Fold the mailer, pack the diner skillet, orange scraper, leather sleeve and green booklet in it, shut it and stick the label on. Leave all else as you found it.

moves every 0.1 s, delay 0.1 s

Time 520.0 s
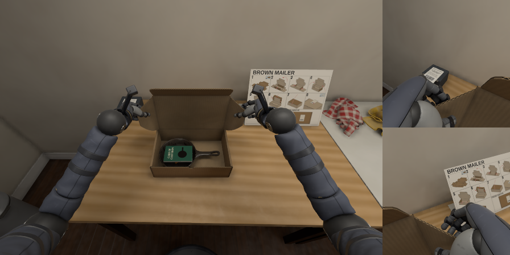C548 R553612370444571542559499581037t515521624i521574625m504572625r488569621l473572610e603616267 L454615372552571547566501425022t515473624i521435625m505437625r487437622l472436609e407620269 E500548

R522473487500488500500 L479477490500513500500t500505500r500491500l500491499
R513483492500492500500 L476472487500513500500
R504494497 L477474487500512500500
L486484492500508500500
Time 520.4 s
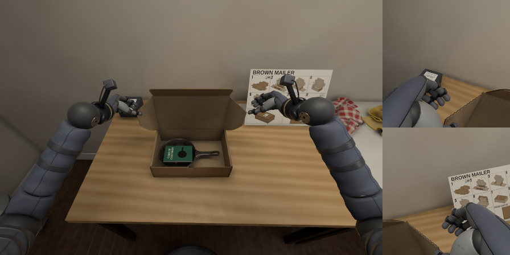C548 R560603366439571534547499588040t515519624i521574625m504574625r487575621l472577609e611611266 L446607368559572538552502415040t515481624i521425625m504426625r488426622l472424609e396613267 E500548

hold
hold
L501500501
R500502500500498500500t500496500i500504500m500504500r500504500l500504500 L500502501500501500500t500504500i500496500m500495500r500495500l500496500
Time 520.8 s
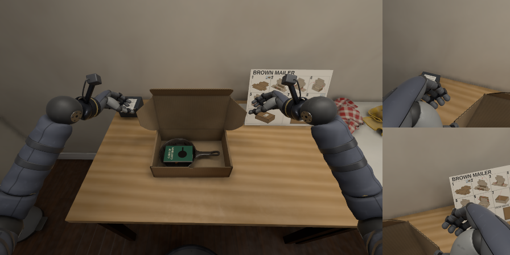C548 R560603366439571534547499588040t515519624i521574625m504574626r487575621l472577609e611611265 L443603366561572533546502411040t515481624i521425625m504426625r488425622l472423609e392610265 E500548

R502512505502489500500t500489500i500512500m500512500r500511500l501509501 L497512504502511500500t500511500i500489500m500488500r500488500l500489501
R506524510505480499500 L495523507505521500500
R509529512506476500500 L493528509506524500500
R511528514506478500500l500503499 L493528511506523500500t500503500l501499499
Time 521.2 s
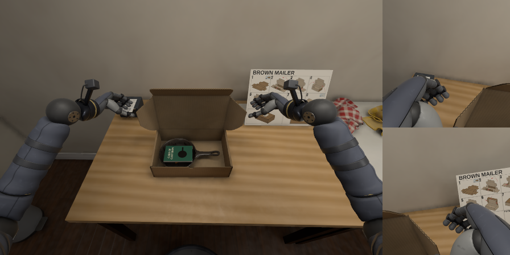C548 R561608368434571526532495595058t515511624i521584625m504584626r487584622l473586610e613609264 L443608367566571525531505405058t515489624i521416625m504416625r488416622l472413610e390609264 E500548

R511522522505485500500 L491522519505516500500l500499499
R508516528503493500500 L492517526503508500500l500497499
R498512527501498500500 L500513526l499497499
R489509520 L510510521l499496499
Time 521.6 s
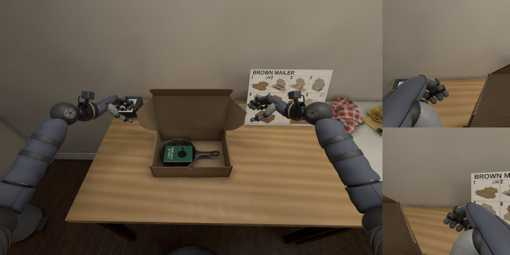C548 R565618376429569514509489599063t515508624i521586625m504586625r487586621l473588609e612608269 L439618375571570513507511401063t515492624i521415625m504414625r488414622l473414610e391607268 E500548

R483506508 L517506509l499497499
R482503498 L518503499
R489501495 L511501496
R496500498 L504500498
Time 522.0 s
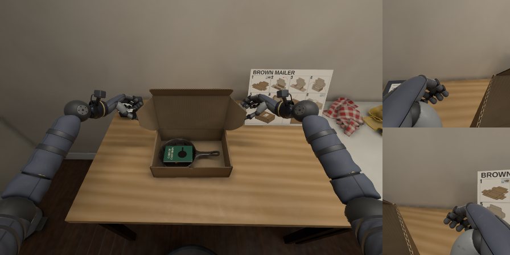C548 R558621380430570514509489599063t515508624i521586625m504586625r487586621l473588609e607609273 L445621380571570513507511401063t515492624i521415625m504414625r488414622l472411609e396609273 E500548

hold
hold
hold
R500499499
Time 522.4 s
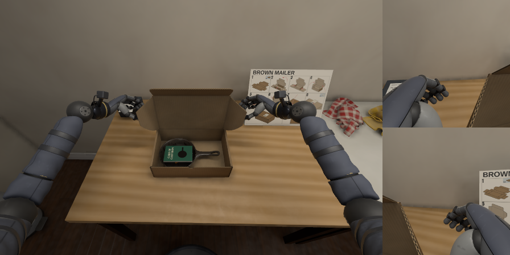C548 R557621380430570514509489599063t515508624i521586625m504586625r487586621l473588609e607610273 L446621379571570513507512401063t515492624i521415625m504414625r488414622l472412609e396609273 E500548

L499500500
hold
hold
hold
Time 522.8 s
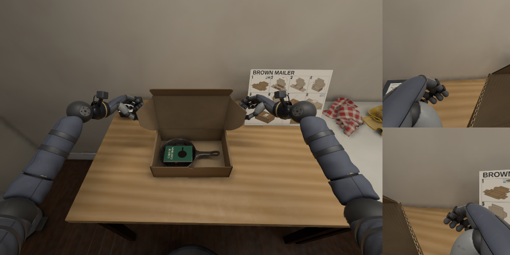C548 R557621380430570514509489599063t515508624i521586625m504586625r487586621l473588609e607610273 L446621379571570513507512401063t515492624i521415625m504414625r488414622l472412609e396609273 E500548

hold
R497500497500499500500 L503500496500501500500
R493500494500497500500 L506500493501503500500
R488500491501494499500 L510499492502506501500
R484499490503491499500 L515498492502509502500
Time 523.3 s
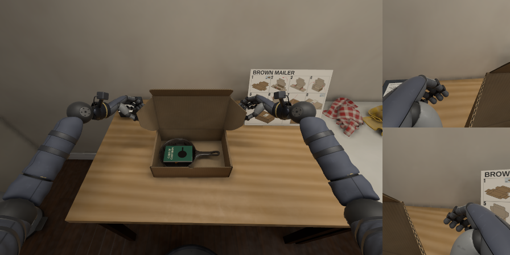C548 R556621379429570513507489599063t514508624i521586625m504586625r487586621l473588609e607610273 L448621378571570512505512401063t515492624i521415625m504414625r488414622l472412609e396609272 E500548

R482499491503488499500t501499501 L518499492502511501500
R480499493503487498500 L520499494503512501500
R479499495503487498500 L521499496503513502500
R478499496503487498500 L521499497503513502500
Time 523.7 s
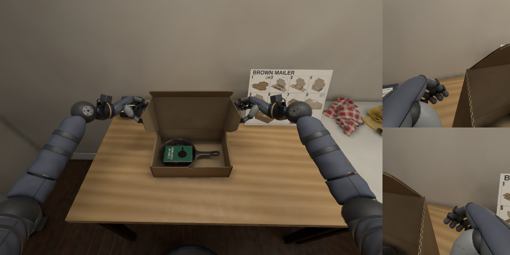C548 R547621375430571503488484598063t514508625i521586625m504586625r487586621l473588609e605610275 L456621374570571502487516402063t514492624i521415625m504414625r488414622l472412609e398609275 E500548

R478499499503487498500t502499500 L520499499503512502500t502500500
R480499499504488498500 L519499499504510502500
R487503490509493499500 L512503490509506502500
R495506480515498499500 L504506480515502501500t502498500
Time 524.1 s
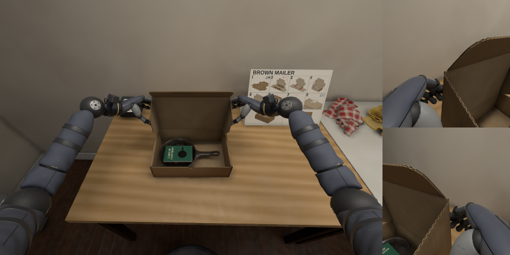C548 R539621373433574495469478593065t514507625i521586625m504586625r487586621l473588609e601611278 L464621373568574495470522407064t514494624i521414625m504414625r488414622l472412609e401610277 E500548

R499507474518500500500t502501500 L500507474518500500500
R500506473519500500500 L500507473519500499500t502498501
R500509475519500501500t501502500i500497500m500499500r500494500l500494500 L500509475519500499500
R500511477518500501500t501507500i500494500m500498500 L500511477518500500500i501501501
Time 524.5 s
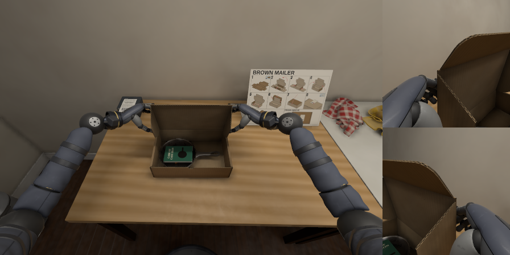C548 R538624363433573514468455583065t515506625i521587625m504586625r487586621l473588609e604618262 L464624363567573515469546417064t515492624i520413625m504414625r488414622l472412609e399618261 E500548

R499513478518500500500t501510499i500493500m500497499 L501514477518500500500i501502501
R499515478518500500500t501508500 L501515477518500499500t502500500i501503501
R499517478518500501500i500493500m500497500r500497500l500497500 L501517478518500499500t501499500i500503500m500501500r500505500l500505500
R500519480519500501500t501503500r500496500l500496500 L501519480518500500500t501493500i500505500m500502500l500505500
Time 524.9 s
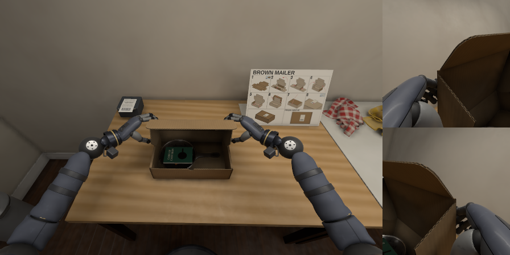C548 R538629356433567531468436570058t514512624i521585625m504583625r487580622l473582609e601624250 L464629355567567532469564430064t515492625i521412626m504414625r488414622l472411609e402624249 E500548

R500521482518500500500t502501500i500495500 L501521482518501500500t501488499i500508500m500503500l500504499
R501519485516500500500r500499500 L500520484517501500500t502487499m500503500
R508504494510500500500t502499500i500498500m500502500r500503500l500503501 L501513490511500500500t502491499i500508500m500503500r500502500l499500498
R515486502501500500500t502496500i500502500m500505500r500508500l500505501 Lt502496500m500504500r500505500l500503499
